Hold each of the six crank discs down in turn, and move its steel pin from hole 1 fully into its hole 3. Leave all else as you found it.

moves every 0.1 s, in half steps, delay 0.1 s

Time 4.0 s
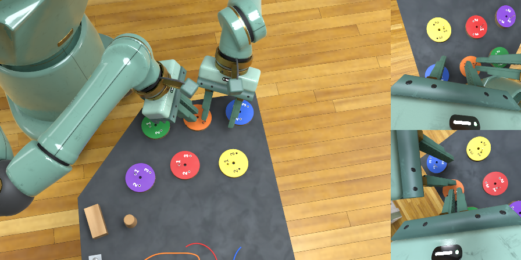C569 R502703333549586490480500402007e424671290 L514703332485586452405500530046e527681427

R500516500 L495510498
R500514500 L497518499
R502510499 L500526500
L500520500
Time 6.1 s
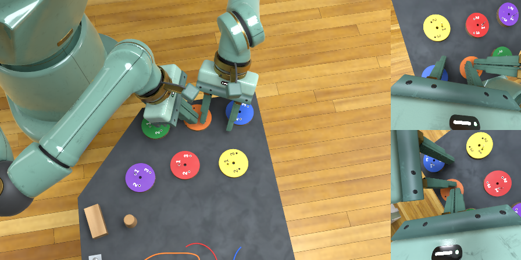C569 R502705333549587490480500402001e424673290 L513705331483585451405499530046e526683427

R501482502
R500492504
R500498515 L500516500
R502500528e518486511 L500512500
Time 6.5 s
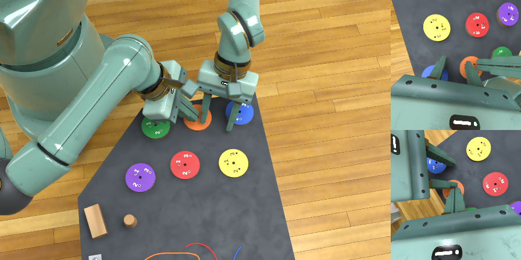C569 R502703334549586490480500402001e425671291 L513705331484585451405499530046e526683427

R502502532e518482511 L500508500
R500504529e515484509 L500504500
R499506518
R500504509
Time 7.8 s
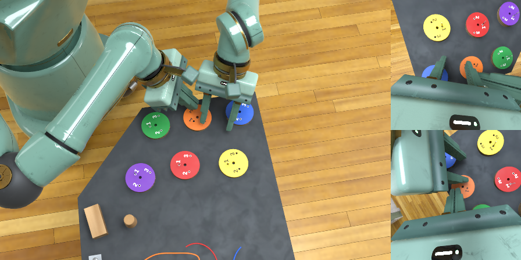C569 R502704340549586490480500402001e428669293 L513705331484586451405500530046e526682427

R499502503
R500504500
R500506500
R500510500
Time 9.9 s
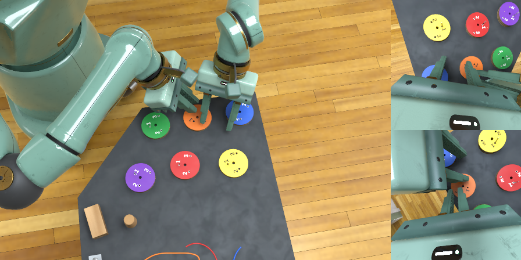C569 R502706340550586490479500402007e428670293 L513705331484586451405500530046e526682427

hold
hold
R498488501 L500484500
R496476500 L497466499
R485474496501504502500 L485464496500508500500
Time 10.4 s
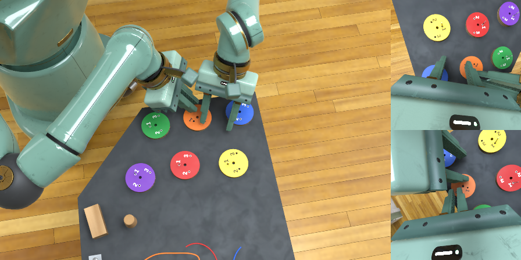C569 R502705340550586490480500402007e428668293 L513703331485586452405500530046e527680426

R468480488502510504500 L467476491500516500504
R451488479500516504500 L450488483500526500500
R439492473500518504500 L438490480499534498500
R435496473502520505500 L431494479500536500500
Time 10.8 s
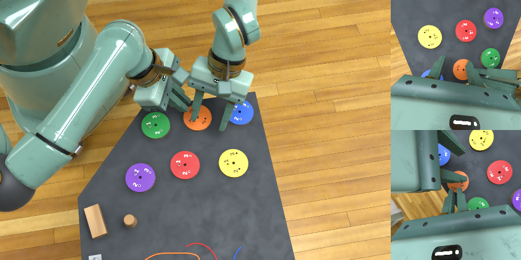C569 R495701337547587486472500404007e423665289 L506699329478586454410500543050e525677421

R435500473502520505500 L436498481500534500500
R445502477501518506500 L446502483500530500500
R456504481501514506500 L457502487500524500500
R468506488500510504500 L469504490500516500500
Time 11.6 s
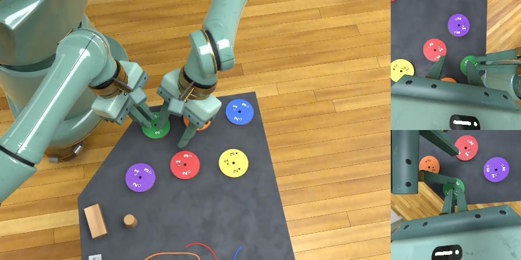C569 R479702330540590481456500410007e413664285 L490700323466586463427500568050e520676412

hold
hold
R499498503500502500500
R499500503 L498500501
R499506503 L496508502
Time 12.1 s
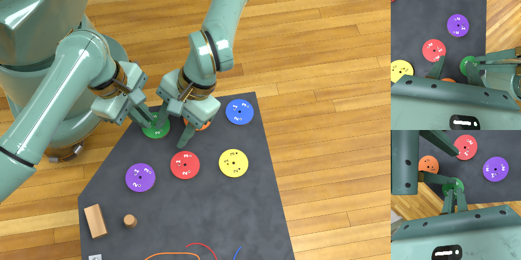C569 R478702330540590480455500411007e414664285 L489700323466586463427500568050e520676412

R499512503 L493518503
R501516502 L495522502e496520502
R501514502 L496520502e496520500
R500510500 L498524501
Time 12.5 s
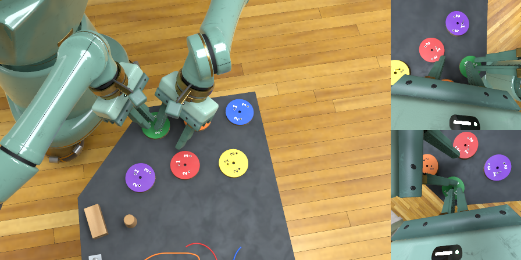C569 R479705331540590480455500411007e414666285 L489704324466586463427500568050e519680412

R500508500 L500528500
L500524500
hold
R501502497
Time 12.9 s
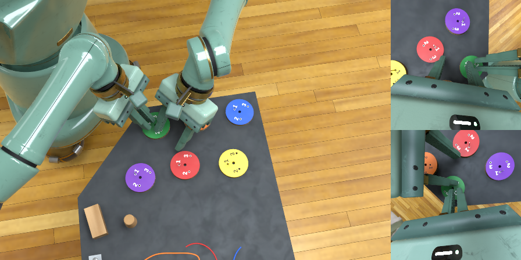C569 R479706331540590480455500411007e414667285 L488705324465586462427500568049e519681413

R501500497500500500492
hold
hold
hold
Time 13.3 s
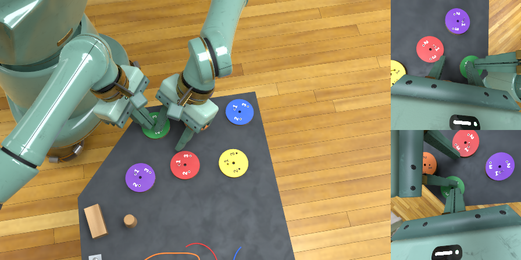C569 R479707330540590480455500411001e413667285 L488705324464585462427499568049e519681413

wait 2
R500494500
R500490500
R500486500
R500482500
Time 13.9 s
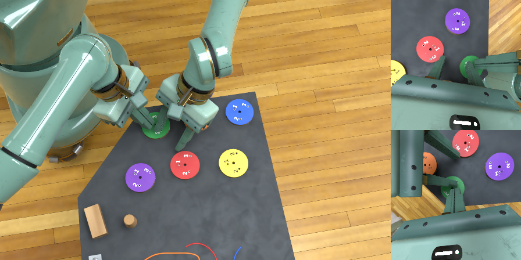C569 R479706330540590480455500411001e414666285 L489705324464585463427499568050e519681413

R501486502
R504492505 L502522499
R510498513 L500518500
R516500521 L500514500
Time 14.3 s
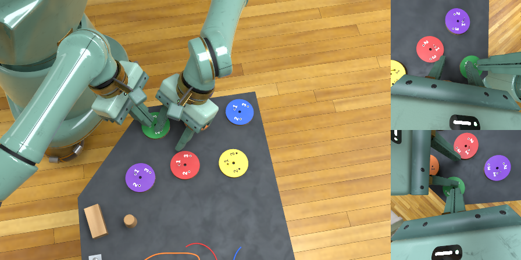C569 R479703331540590480455500411001e415665286 L489705324464585463427499568050e519681413

R519502527 L500508500
R515504524 L501504502
R509504516e515488509
R503504507e507486506
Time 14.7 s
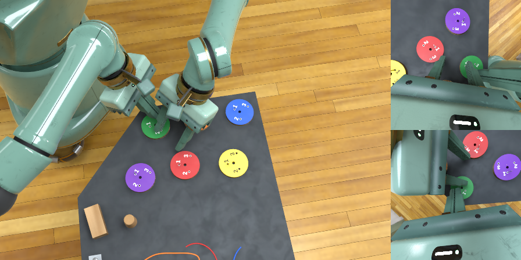C569 R482704336540590480455500411000e421664288 L489705324465586463427499568050e519681413

R502502504e500492500 L500504500
hold
R500500500
hold
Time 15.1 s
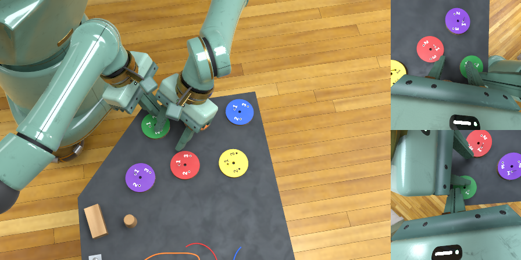C569 R483704337540590480455500411000e421662288 L489705324465586463427500568050e519680413

hold
R500500500
R499502498
R499504498
R500506500
R500508500
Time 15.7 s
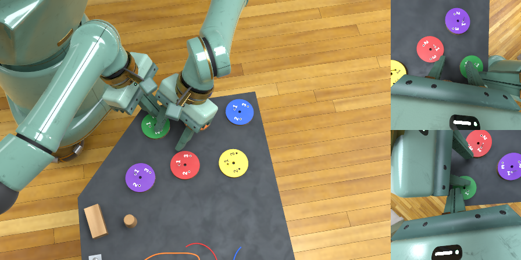C569 R483705336540589480455500411001e421663288 L489705324465586463427500568050e519680413

R500510500
hold
hold
hold
R500510500
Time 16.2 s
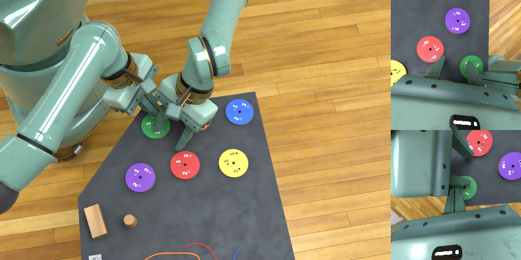C569 R483706336540589480455500411001e421663288 L489705324465586463427500568050e519680413

R500514500
R500514500
hold
R500508500
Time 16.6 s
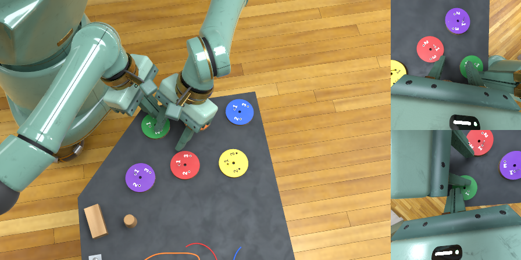C569 R483707336540589480455500411001e421664288 L489705324465586463427500568050e519680413

hold
hold
R500504500
R500500500501500502510
R500500500501500502508
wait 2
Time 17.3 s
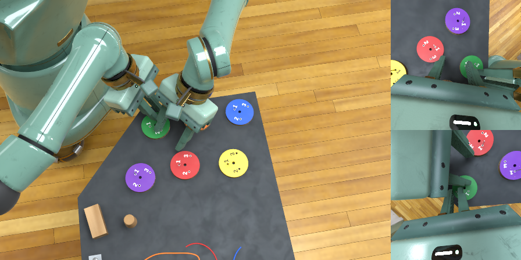C569 R483707336540590480455500411008e421664288 L489705324465586463427500568050e519680413

hold
hold
R498488501 L500486500
R492476497500496500500 L500472500
R465474476499484498500 L497470499500498500500
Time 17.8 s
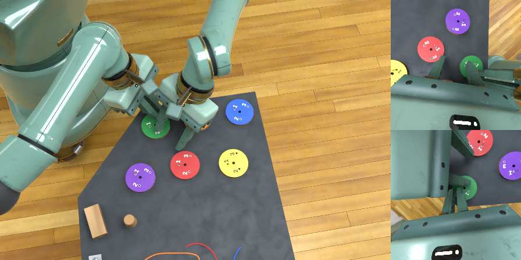C569 R483704336540590481456500410008e420663288 L489703324465586463427500568050e520679412

R437480454499470498539 L493482494500494500500
R438488432499462498500 L484490483500484500500
R456494419499460498500 L477490478499474498460
R474496411497460499500 L474492472499466498460
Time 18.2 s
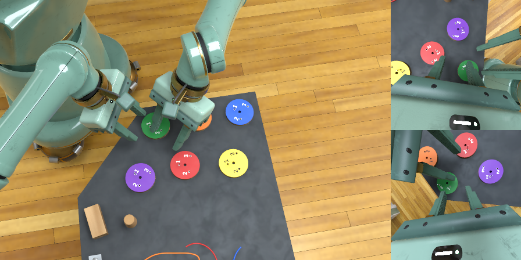C569 R472701323545589491480501402047e395665280 L486700321470586459420500560044e518677410

R484496408497460499500 L470492468500462500465
R497498407500460500500 L469494466498460501500
R507500409499462498500 L467496467498460501500
R518502419499464498500 L470500468500460500500e469504466
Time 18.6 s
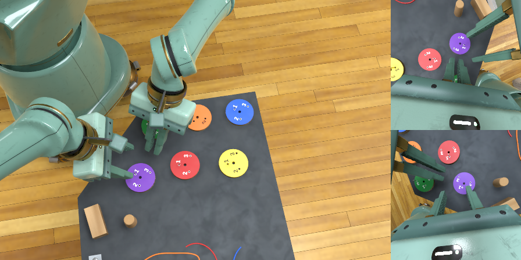C569 R470701304546589504508500400047e378667279 L480699314482586452406500535008e514677404

R526502431499468498500 L470500468500460500500e466500465
R534504454499474498500 L471502469497464499500e471488469
R538506476499482498500 L472502473497468499500e475478474
R526504490499490498500 L480504481500474500500e482480480
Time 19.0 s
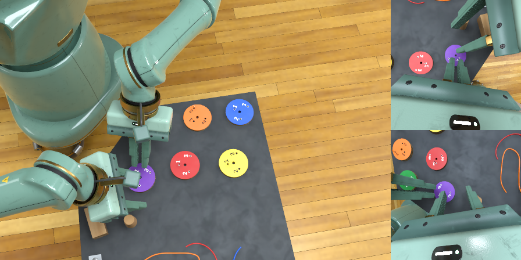C569 R477703293545588513527500404047e382668279 L474699307495585448400500509008e507675397

R513502494 L488506488500482500500e487486486
L493502494e495490494
L495498498e499490498
L498500501500498500500e500494500
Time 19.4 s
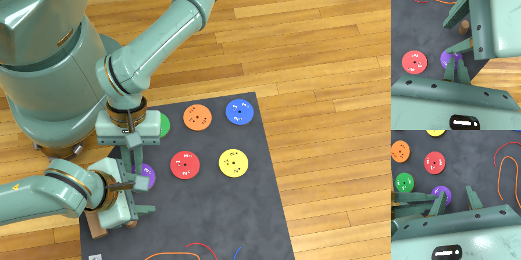C569 R479703292545588514529500404047e383668279 L472700305500585448400500501008e506672395

hold
R498498501
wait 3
R499498503500498500500
hold
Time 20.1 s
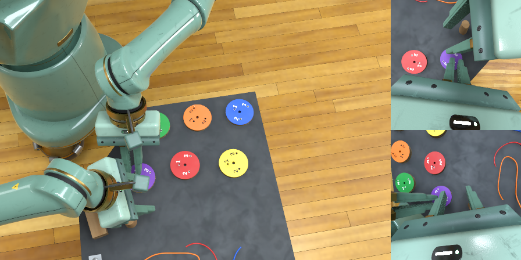C569 R479703292545588514529500404047e383668279 L472700305500586448400500500008e505672395

R499498503
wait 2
R498498501
R496502502 L498500501
R496512506 L500504500e503496501
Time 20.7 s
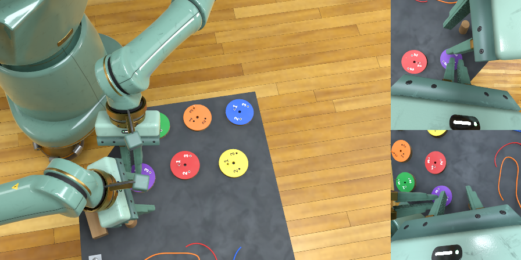C569 R478703292545588514529500404047e383668279 L472701305500586448400500500008e505672395

R496518506 L500508500e503494501
R498518505 L501514502e506496504
R499518503 L501514502e503502503
R500526500 L500512500e501504502
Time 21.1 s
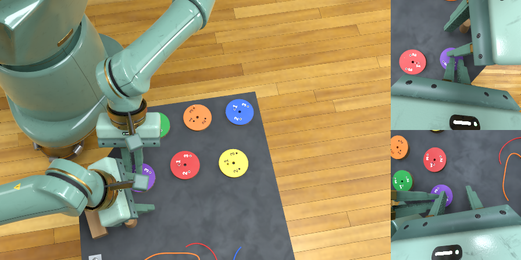C569 R478707293545588514530500404047e383670279 L472703305500585448400500500008e506671396

R501524497 L500508500
L500504500
hold
hold
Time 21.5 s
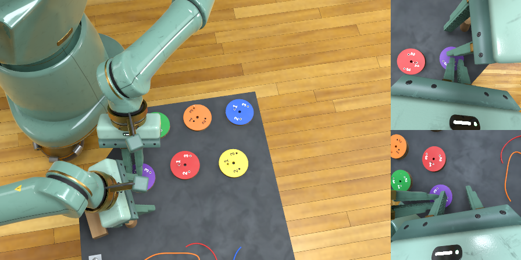C569 R478708293546587515530501404047e382670279 L472704305500585448400500500008e506672396

L501500497500500500492
hold
hold
hold
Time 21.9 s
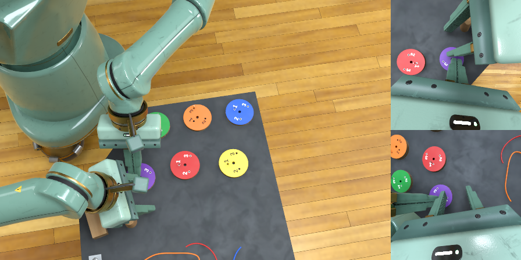C569 R478708293546587515530501404047e382671279 L472704305500585448400500500001e506672396

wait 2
L500496500
L500490500
R499520498 L500486500
L500482500
L503486501
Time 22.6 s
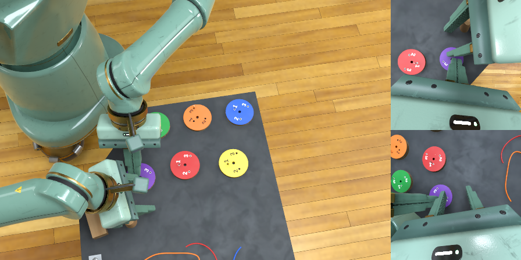C569 R478708293546587515530501404047e382671279 L472702305500585448400500500001e506670396

L506492499
R500516500 L518496501
R500512500 L528500503
R500508500 L530502504
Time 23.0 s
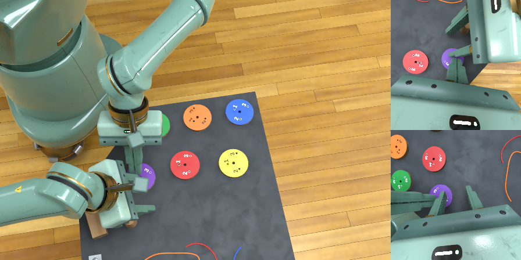C569 R478708293546587515529501404047e382670279 L475701305500585448400500500001e508670397

R498504501 L526504504
L518504501
L509504500
hold
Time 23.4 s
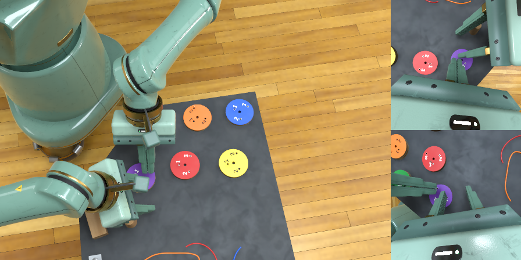C569 R478708293546588515529501404046e382670279 L479702306500586448400500500001e509670399

L500502500
hold
hold
hold
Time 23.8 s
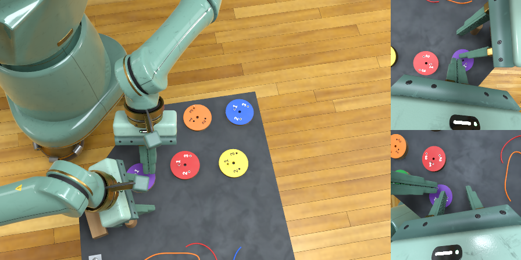C569 R478708293546588514529500404046e382670279 L480702306500585448400500500001e509671399

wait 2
L498502501
L498504501
L501506502
L501510502
L500512500
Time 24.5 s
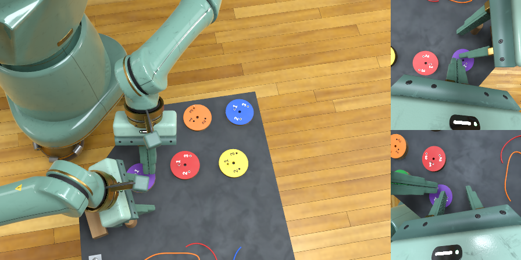C569 R478708293546588514529500404046e382670279 L479703306500585448400500500001e510671399

hold
hold
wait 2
L501510502
L501512502
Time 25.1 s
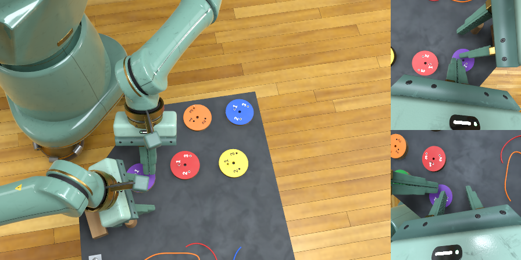C569 R478708293546588514529500404046e382670279 L479703306500585448400500500001e510672399

L501514502
L501516502
hold
hold
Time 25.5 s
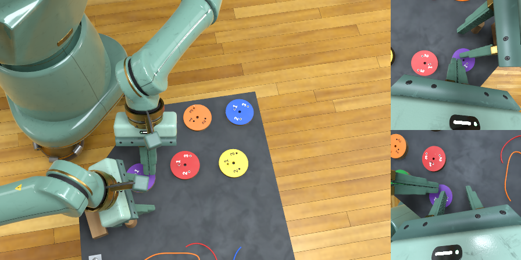C569 R478708293546588514529500404046e382670279 L479704306500585447400500500001e510672399

L501506502
L501500502503500501510
L501500502503500501508
hold
hold
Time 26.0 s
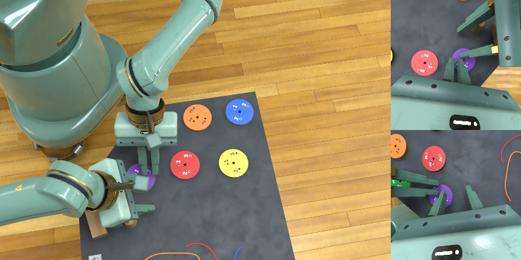C569 R478708293546588514529500404046e382670279 L480704306500585448400500500008e510672399

hold
hold
R500486500 L498488501
R500470500 L501476502
R502468504499498498500 L515472504497498499500
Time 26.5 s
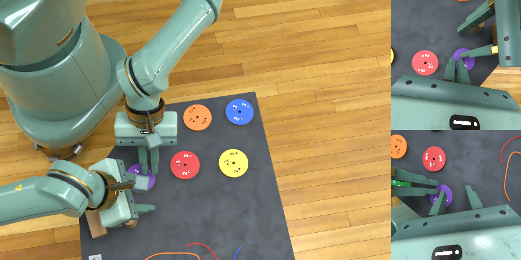C569 R478705293545588514529500404047e383669279 L480702306500586448400500500008e510671399

R505482511501494497500 L533476509
R516488521504486494500 L543486511497496499500
R525488530506478489509 L543492513497494499500
R532490540508472483500 L538498511496496500500
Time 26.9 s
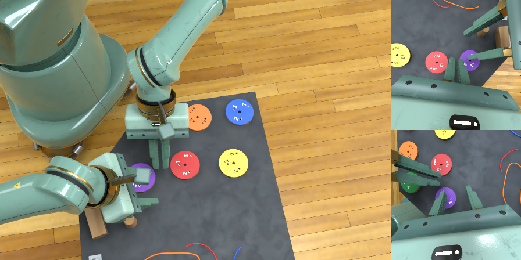C569 R481702297548585521538501408052e385669279 L488699308502584446400500497008e514669403

R535492543510468482500 L533502509498496501500
R535498543510470482500 L523506507498498501500
R533500538510472482500 L516506506
R526504532507478486500 L508504503
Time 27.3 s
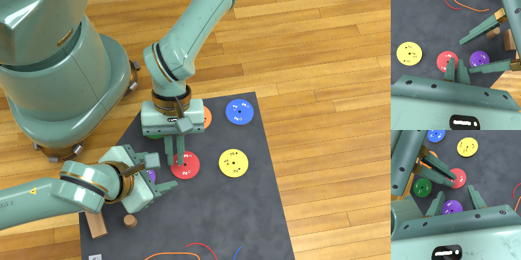C569 R489701306552577537558501418056e390673280 L493700310502583445400500496008e516671406

R519506522505484491500 L505502502500498500500
R510504513504490494500
hold
R499500503
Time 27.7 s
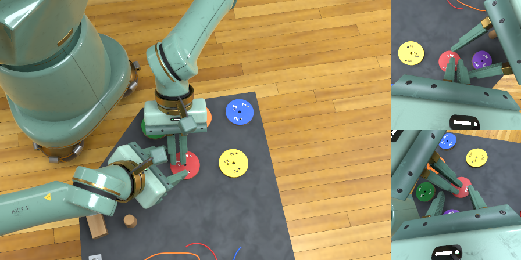C569 R492702309552574543564500423056e393676280 L494700310503583445400500495008e516671407

hold
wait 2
R507508510 L501502502
R514516520 L503506501
R513520518 L503514501
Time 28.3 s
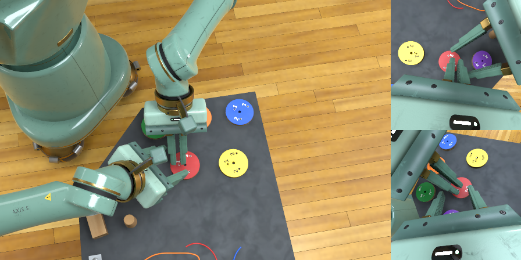C569 R493704310552574543564500423056e394677281 L494700310503583445400500495008e517671407

R506518508 L500516500
R501524502 L498514501
R502528499 L500510500
R500522500 L502506499
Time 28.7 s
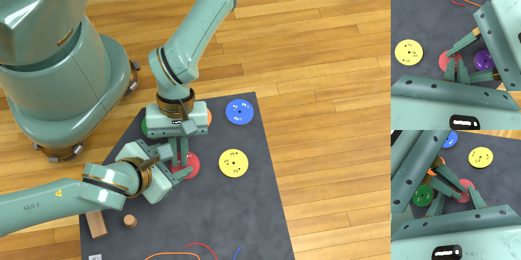C569 R494707312552573543564499423055e394679281 L494704310503583445400500495008e516673407

R500522500
hold
L499500498500500500492
hold
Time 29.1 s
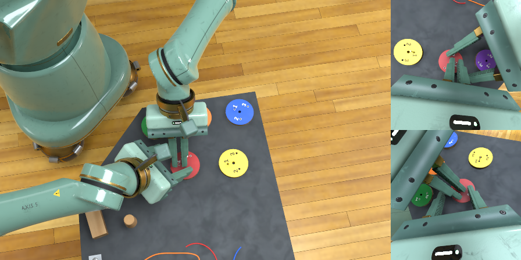C569 R494708312554573543564497423055e394679281 L494704310503583445400500495005e516674407

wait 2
L502500499
hold
L505502498
hold
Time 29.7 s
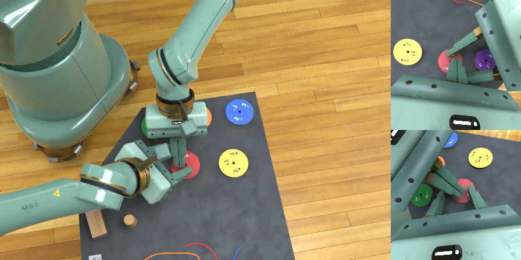C569 R494708311554573543564497423055e394679281 L494704310503583445400500495000e516674407

hold
L505498498
L504494498
L504488498
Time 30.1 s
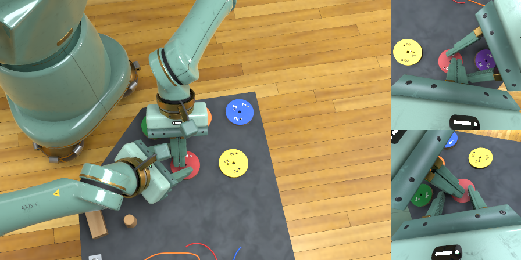C569 R494708311554573543564497423055e394679281 L494704310502584445400500495000e516674407

L504482498
L506482499
L507490501
R500516500 L513498509
